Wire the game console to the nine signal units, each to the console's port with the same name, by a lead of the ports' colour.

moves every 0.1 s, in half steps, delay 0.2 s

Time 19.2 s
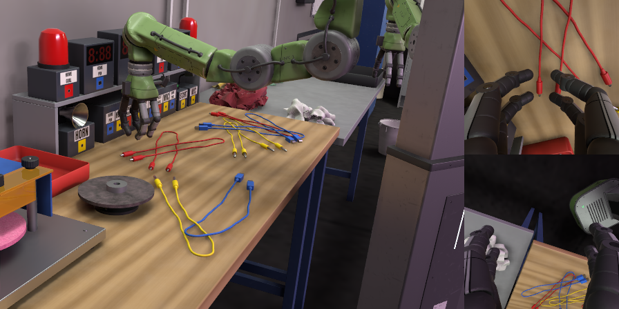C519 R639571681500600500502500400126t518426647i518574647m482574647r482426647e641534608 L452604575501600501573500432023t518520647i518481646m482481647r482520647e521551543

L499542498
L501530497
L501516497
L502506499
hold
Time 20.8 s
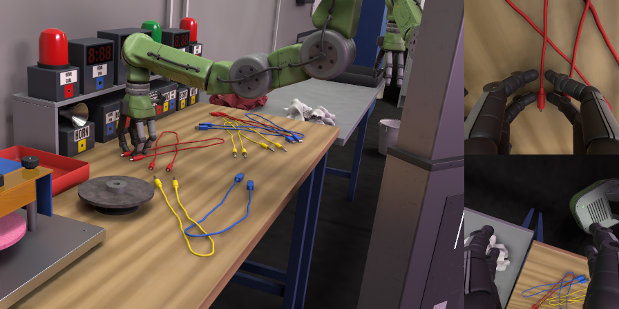C519 R639571681500600500502500400126t518426647i518574647m482574647r482426647e641534608 L451615575500600501573500432007t518511646i518488646m482486646r482515646e521555543

Lt500495500m500499500r500496500
Lt500496500i500505500m500499500r500501500
Lt500495500i500505500
Lt500495500i500506500
Lt500494499i500506499
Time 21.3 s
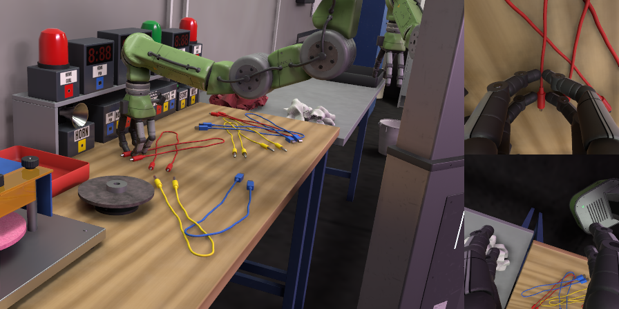C519 R639571681500600500502500400126t518426647i518574647m482574647r482426647e641534608 L451615575501600501573501432000t518507647i518492647m482486646r482514646e521555543

L503510498t500495499i500508499
Lt500493497i500510496m500507498r500494498
Lt500488494i500516492m500513495r500487495
Lt500483491i500522488m500519492r500481492
Lt500484492
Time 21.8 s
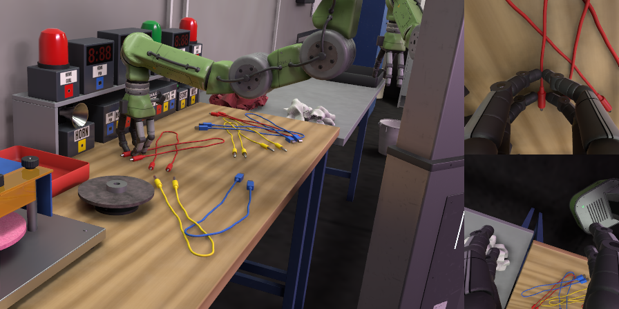C519 R639571681500600500502500400126t518426647i518574647m482574647r482426647e641534608 L451615575501600502573501432000t518506648i518493648m482489646r482513646e521554543

Lm500516493
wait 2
L504510495
B501500500
L505510492r500484493 B502499500
L506510490 B503499500
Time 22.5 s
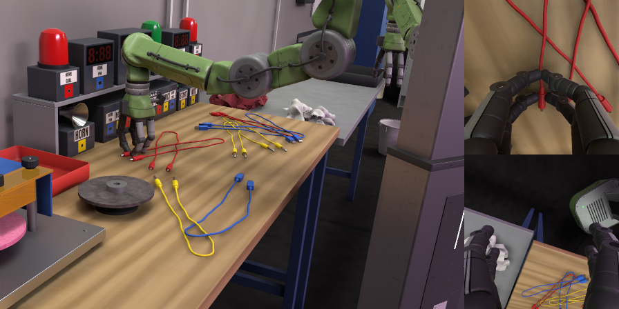C519 R639571681500600500502500400126t518426647i518574647m482574647r482426647e641534609 L451615575500600502573501432000t518505647i518493647m482490645r482512645e521555543

L506510487 B504498500
L507510484499498498500 B506498500
L508510482 B507498500
L508510482 B508498500
L507510480 B508497500
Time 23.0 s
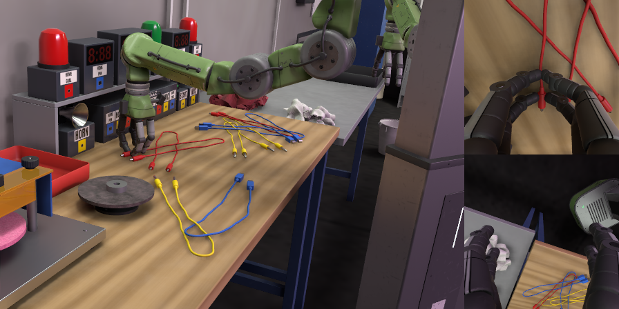C519 R638571684500600500502500400126t518426647i518574647m482574647r482426647e640534611 L451615575500600502574501432000t518505647i518493647m482490645r482512645e521555544

L507510477 B509496500
L508510474 B510496500
L510510473 B511496500
L510510473 B512496501
L510510471 B513496501
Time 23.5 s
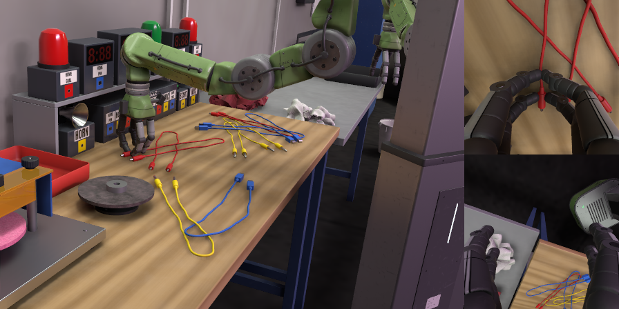C519 R637571689500600500502500400126t518426647i518574647m482574647r482426647e639534617 L451615575500600502574501432000t518505647i518494647m482490645r482512645e523556547

L509510469 B513496500
L508510467 B514495500
L510510466 B514495500
L510510466 B515495500
L510510466 B515495500
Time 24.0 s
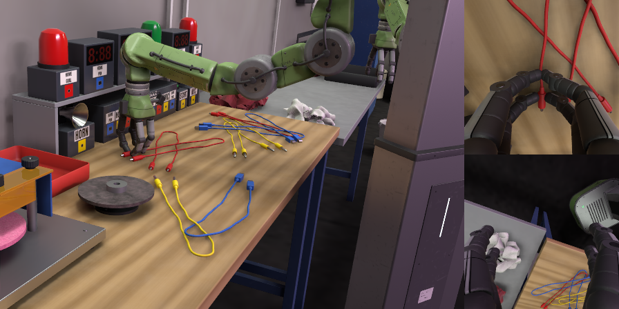C519 R636571696500600500502500400126t518426647i518574647m482574647r482426647e638534624 L451615575500600502574501433000t518505647i518494647m482490645r482512645e524557552

L511510463 B516495500
L511510463 B516495500
L511510463 B516494500
L509510464 B516494500
L509510464 B516494500
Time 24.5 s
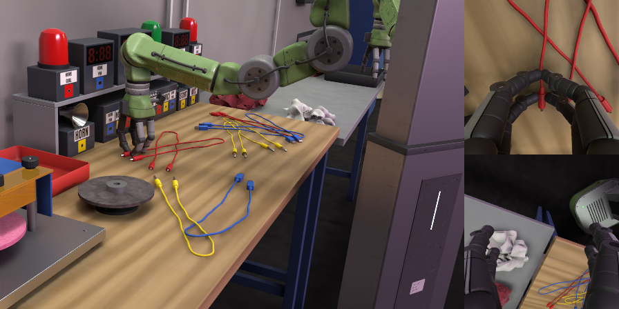C519 R633571706500600500502500400126t518426647i518574647m482574647r482426647e636534633 L451615575500600501574501432000t518505647i518494647m482490645r482512645e525558557

L511510463 B516495500
L509510464 B516495500
L509510464 B516495500
L509510464 B516494500
L508510467 B515495500
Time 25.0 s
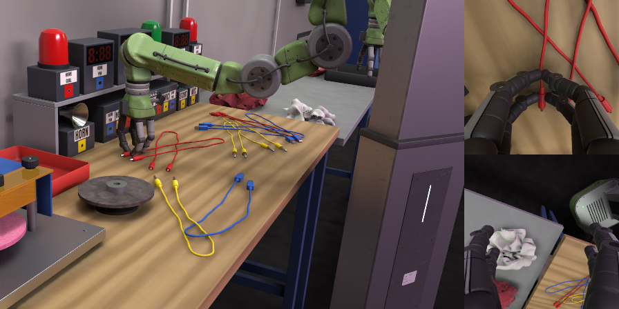C519 R632571714500600500502500400126t518426647i518574647m482574647r482426647e634534642 L451615575501600501574500433000t518505647i518494647m482490645r482512645e526558564

L508510467 B515495501
L509510469 B514495500
L508510470 B514495500
L508510470 B513496500
L507510473 B513496500
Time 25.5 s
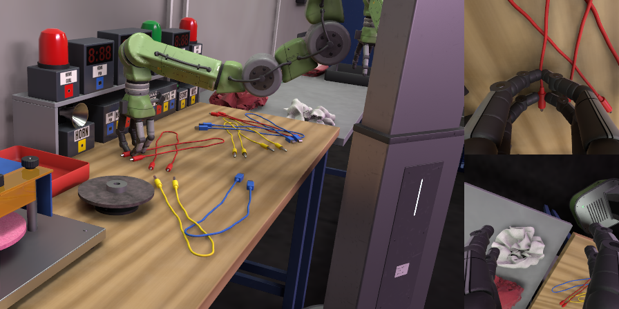C519 R630571723500600500502500400126t518426647i518574647m482574647r482426647e632534650 L451615575501600501574500433000t518505647i518494647m482490645r482512645e527558570

L506510475 B512496500
L506510475 B511496500
L506510478 B510496500
L507510480 B509497500
L506510483 B508497500
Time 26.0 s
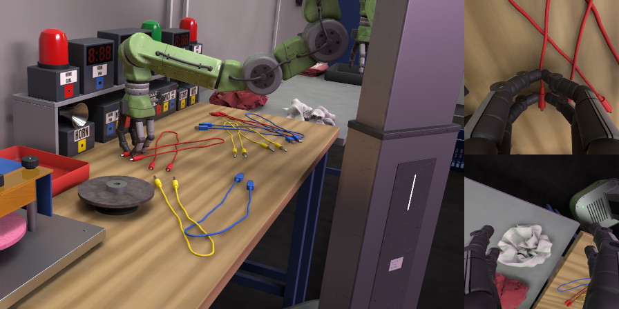C519 R628571729500600500502500400126t518426647i518574647m482574647r482426647e631534657 L451615575501600501574500433000t519505647i518494647m482490645r482512645e527558575

L504510484 B507498500
L504510486e503494498 B506498500
Re500506500 L505510488 B505498500
L503510489 B504498500
L503510494 B503499500
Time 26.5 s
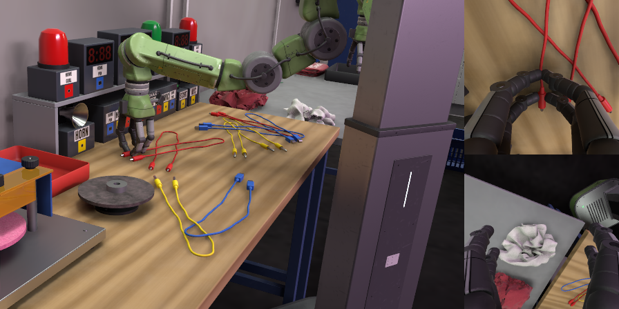C519 R627571733500600500502500400126t518426647i518574647m482574647r482426647e630534661 L451615575501600501574500433000t519505647i518494647m482490645r482512645e527557578

L502510496
L502510496 B501500500
hold
hold
L499486498500500500500
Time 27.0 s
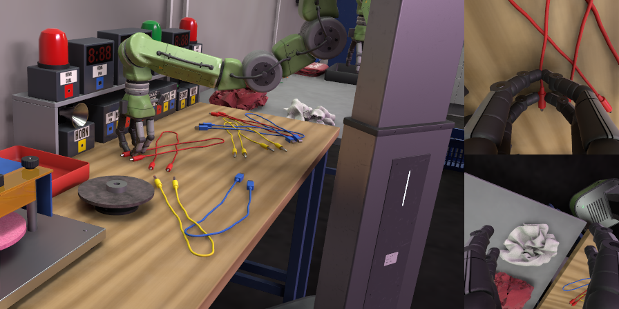C519 R627571734500600500502500400126t518426647i518574647m482574647r482426647e629535662 L451615575501600501574500433000t519505647i518494647m482490645r482512645e527558579

L501466497
L509442495t500489494i500517492m500512495r500488495
L523428491t500493497i500511495m500506498r500494498
L537430485
L549444480
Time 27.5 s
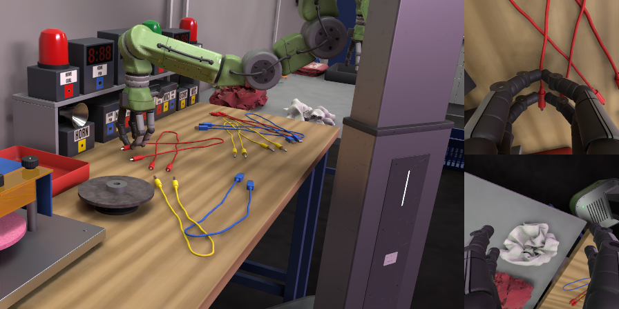C519 R626571734500600500502500400126t518426647i518574647m482574647r482426647e629535662 L452606575500600501574500433000t519505647i518494647m482490646r482512645e528554579

L544466483
L530484487
L515496494
hold
L501500497
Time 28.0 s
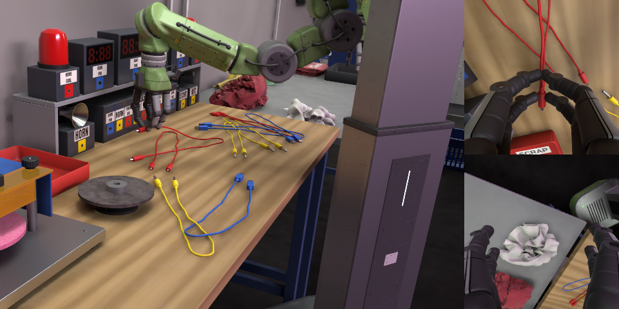C519 R627571734500600500502500400126t518426647i518574647m482574647r482426647e629535662 L461596571500600501574501433000t519505647i518494647m482489646r482512646e536550578

hold
hold
hold
B500501505
B500503516
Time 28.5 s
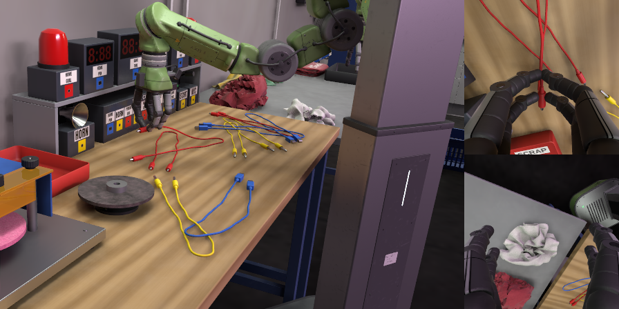C519 R627571734500600500502500400126t518426647i518574647m482574647r482426647e629535662 L461596571501600501574500433000t519505647i518494647m482489646r482512646e535550578

B501505529
B501508541
B501510552
B500512562
B500513569
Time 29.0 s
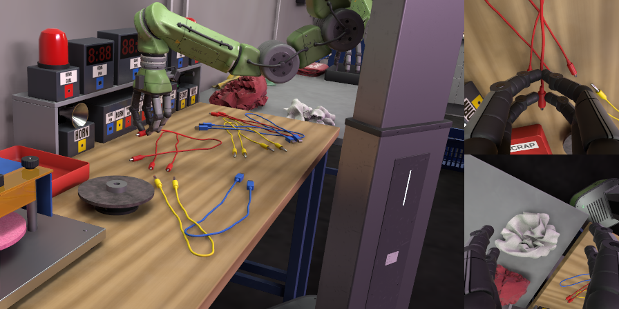C519 R610571736500600500512500401126t518426647i518574647m482574647r482426647e617535664 L462596556500600501580500440000t519505647i518494647m482489646r482512646e534550569

B500514573
B501514575
B501514576
B500514574
B500513568
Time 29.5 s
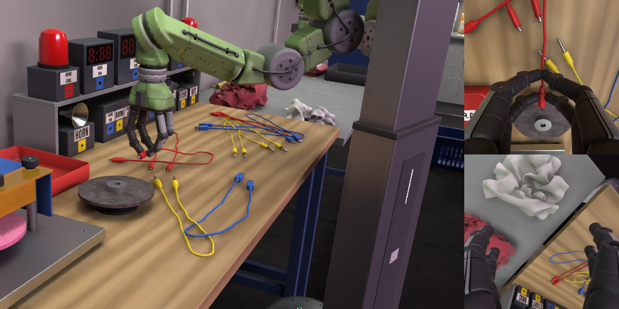C519 R560571727500600500540500409126t518426647i518574647m482574647r482426647e590534662 L470596513500600501594500467000t519505647i518494647m482489646r482512646e535550549

B501512561
B501510552
B500508542
B500505530
B500503516
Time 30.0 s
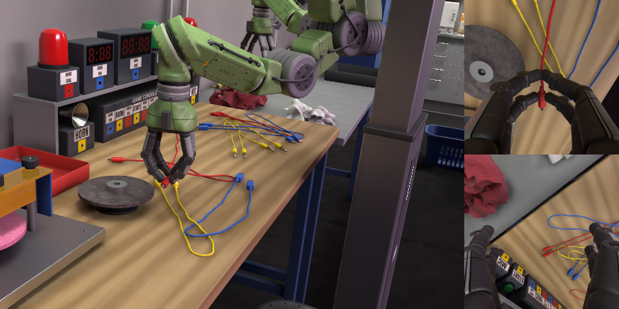C519 R527571713501600500558500419126t518426647i518574647m482574647r482426647e569534655 L483596485500600502599500486000t519505647i518494647m482489646r482512646e541550533

hold
hold
hold
hold
hold
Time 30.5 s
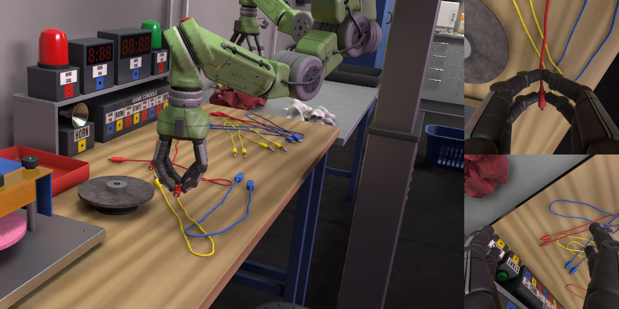C519 R521571710500600500562500421126t518426647i518574647m482574647r482426647e567535654 L487596480500600501600500491000t519505647i518494647m482489646r482512646e542550531

hold
L483496510
L460490523
L433484544500502500500
L413480561500508500500
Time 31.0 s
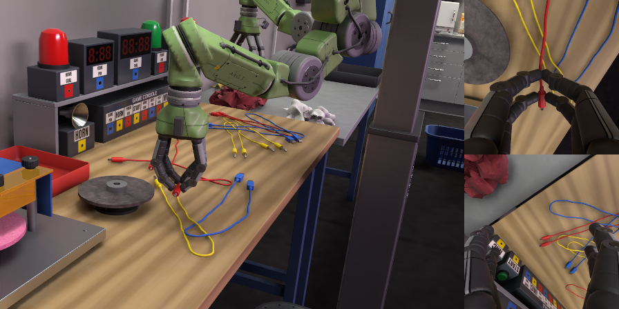C519 R521571710500600500562500421126t518426647i518574647m482574647r482426647e567535654 L484595482500600501600500490000t519505647i518494647m482489646r482512646e540550530

L410480572500524500500
L416480578501542502500
L424482584499550503500
L431484592499550503500
L441488597501550502500
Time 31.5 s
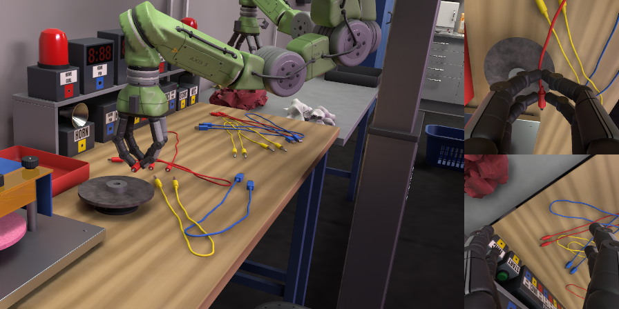C519 R521571710500600500562500421126t518426647i518574647m482574647r482426647e567535654 L460591502501600500593499465000t519505647i518494647m482489646r482512646e529548530

L452490603501552502500e476486521
L462492609501552502500e483490526
Re498502501 L473496611501550502500e487492529
L483500612501550502500
L491502615502550503500
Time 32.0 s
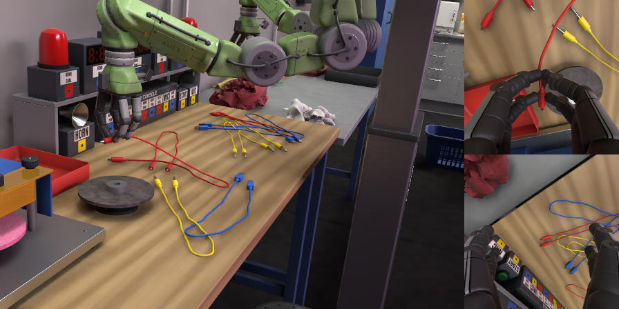C519 R521571710500600500562500421126t518426647i518574647m482574647r482426647e567535654 L447589531501600499567499426000t519505647i518494647m482489646r482512646e522544536

L501504616502550503500
L507504614501550502500
L515508612501550502500
L520510612501550502500
L526512610503550501500
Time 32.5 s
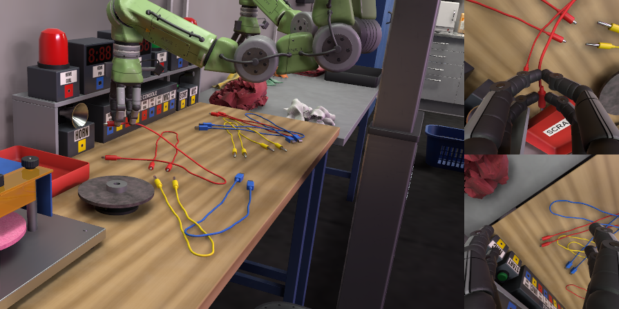C519 R521571710500600500562500421126t518426647i518574647m482574647r482426647e567535654 L447590559499600499530499405000t519505647i518494647m482489646r482512646e522545545

L529514611503550501500
L532516609501550502500
L534518608501548502500
L535520607503542501500
L536522609502532499500
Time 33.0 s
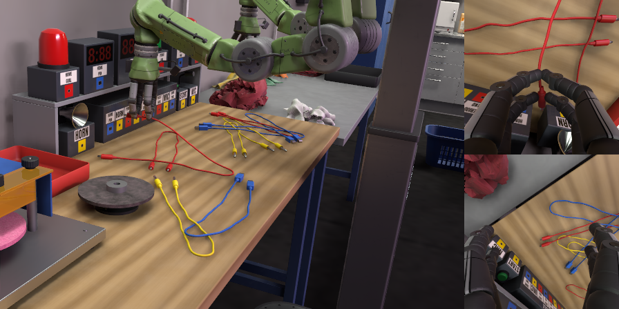C519 R521571710500600500562500421126t518426647i518574647m482574647r482426647e567535654 L455594590498600499483499401000t519505647i518494647m482489646r482512646e522547554

L536526611502518499500
L531532612503506501500
L522538608
L508540595
L490532566
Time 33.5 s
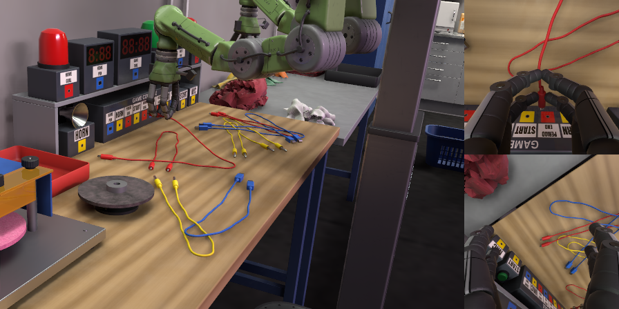C519 R521571710500600500562500421126t518426647i518574647m482574647r482426647e567535654 L464602620498600500463499407000t519505647i518494647m482489646r482512646e520549568

L481522535r500494498
L485510509t500491496i500512494m500504498r500496498
Lt500490496i500514494m500505498r500495498
Lt500490495i500515493m500506497r500494497
Lt500489495i500517492m500507497r500493497
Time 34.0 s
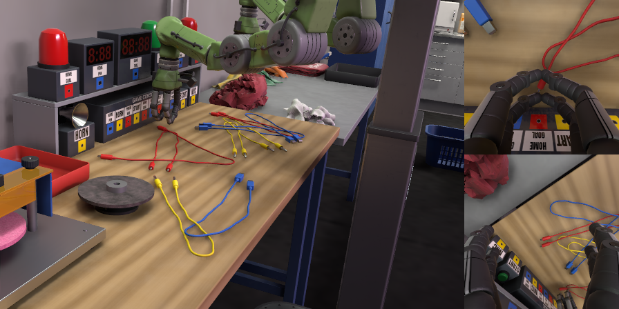C519 R521571710500600500562500421126t518426647i518574647m482574647r482426647e567535653 L462609634498600500464500407000t519505647i518494647m482494644r482507644e516548576

Lt500488494i500518491m500508496r500491496
Lt500491495i500515493m500505498r500495498
L501500497t500497498i500507497m500498501r500502501
Li500506497
L501500495t500497498m500498501r500502501
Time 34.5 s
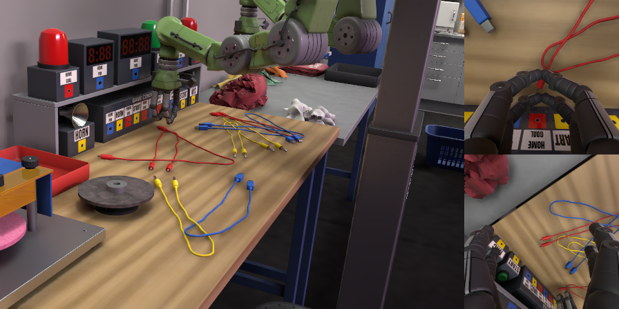C519 R521571710500600500562500421126t518426647i518574647m482574647r482426647e567535654 L462608633498600501464500407000t519505647i518494647m482494644r482507644e516548575

Lm500499500
hold
Lt500497498i500505498
Lt500498498i500503498m500499500r500501500
Lt500505499i500495499m500495501r500505501
Lt500513500i500487500m500490502r500509502
Lt500515501i500485501m500489502r500510502
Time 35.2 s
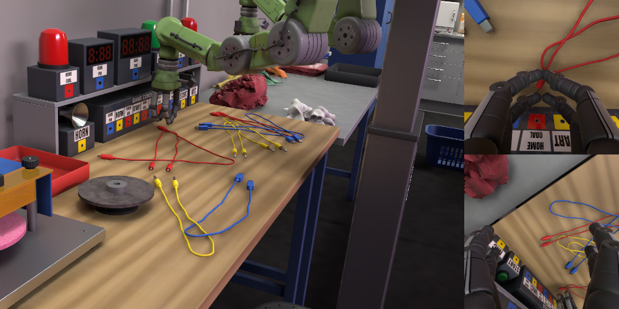C519 R521571710500600500562500421126t518426647i518574647m482574647r482426647e567535654 L462609633498600501464500407000t519507646i518494647m482492645r482509645e516548575

Lt500511500i500488501
Lt500504500i500494500
hold
Lt500499500i500500499
L505494497i500501500
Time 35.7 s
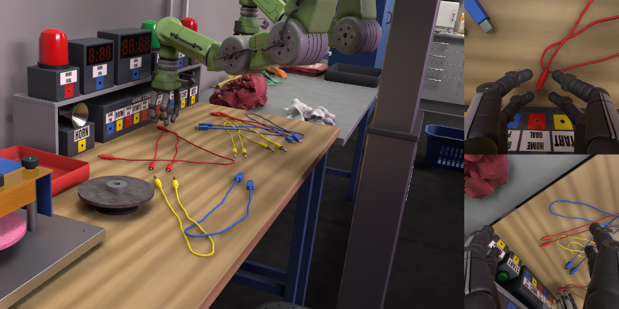C519 R521571710500600500562500421126t518426647i518574647m482574647r482426647e567535654 L462609633498600501464500407026t519521646i518479647m482481647r482519647e516548575

L512486493
L522476489
L530466487t500499500i500501500
L530468487
L523476491
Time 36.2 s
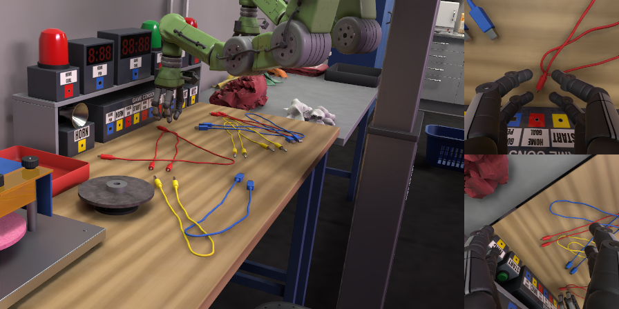C519 R521571710500600500562500421126t518426647i518574647m482574647r482426647e567535654 L467603631497600501464500407024t519520646i518480647m482481647r482519647e519548573

L513486495
hold
hold
hold
hold
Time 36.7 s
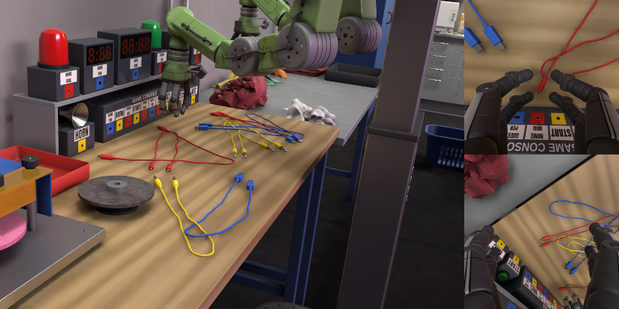C519 R521571710500600500562500421126t518426647i518574647m482574647r482426647e567535654 L469601631498600501464500407024t519520646i518480647m482481647r482519647e521548572

hold
hold
L502498496
hold
L501498497
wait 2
L494502497500508500500
L486508496499520498500
L482518497498536497500
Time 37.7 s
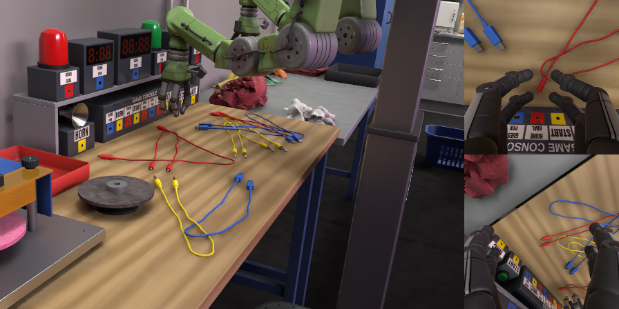C519 R521571710500600500562500421126t518426647i518574647m482574647r482426647e567535654 L469601630498600501462500407024t519520646i518480647m482481647r482519647e520548572

L482526497497546495500
L489524497498536497500
L496516498501522497500
L500508496
hold
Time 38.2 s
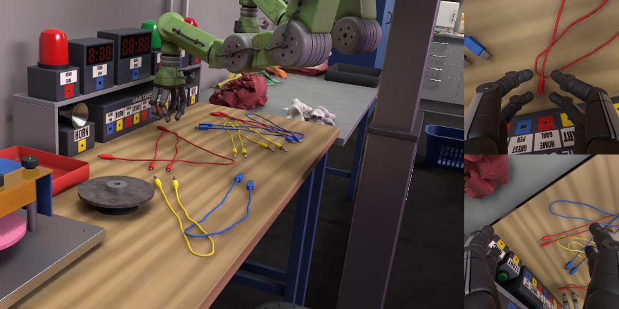C519 R521571710500600500562500421126t518426647i518574647m482574647r482426647e567535654 L465607630502600499436500423024t519520646i518480647m482481647r482519647e517547574

hold
L502498499500500500500
hold
L502502496
L504516495500502500500
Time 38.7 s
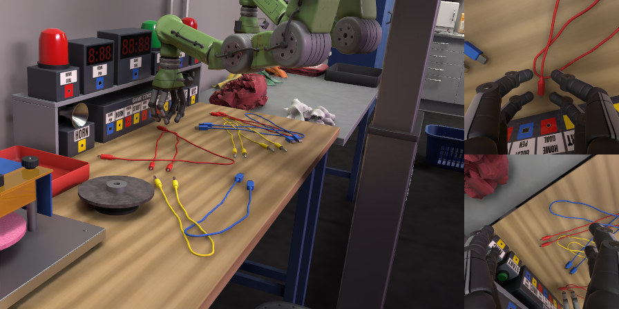C519 R521571710500600500562500421126t518426647i518574647m482574647r482426647e567535654 L465607630502600499435500424024t519520646i518480647m482481647r482519647e516547574

L507530491501504502500t500498500i500503500m500503500r500497500
L505530492t500496500i500505500m500505500r500494500
L504524495t500496500m500505500
L502520496t500496500i500505500m500505500r500494500
L501518497t500496500i500505500m500505500
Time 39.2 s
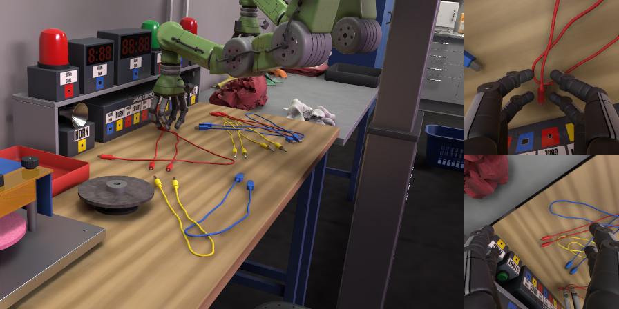C519 R521571710500600500562500421126t518426647i518574647m482574647r482426647e567535654 L466613629501600499434500425018t519517646i518483647m482483647r482516647e518550573

L501512497498500501500t500496501
L500512496t500497499i500504499m500506498r500494498
Lt500493497i500511496m500512495r500486495
Lt500489495i500518493m500519491r500479491
L498512492t500490495i500518493m500520491r500479490
